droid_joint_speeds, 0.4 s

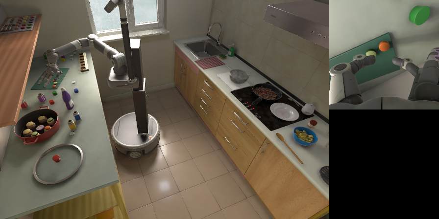R joints 49 78 89 98 -114 85 -40, 717 33 64, 32 9 -94, 37 90 22, 42, tips 0 -34 157, 30 122 159, 0 31 160, -30 122 159. Torso joints 802. Base. Camera -294 1589 1122, -3 -73 -68, -100 4 0

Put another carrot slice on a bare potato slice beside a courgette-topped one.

[-0.33, -0.07, -0.36, -1.01, 0.41, 0.59, -1.08, 0.72, 0.000, 0.000, 0.000, 0.000, 0.000, 0.000, 0.000, 0.000, 0.000, 0.000, 0.000, 0.000, -0.006, 0.000, 0.000, 0.000]
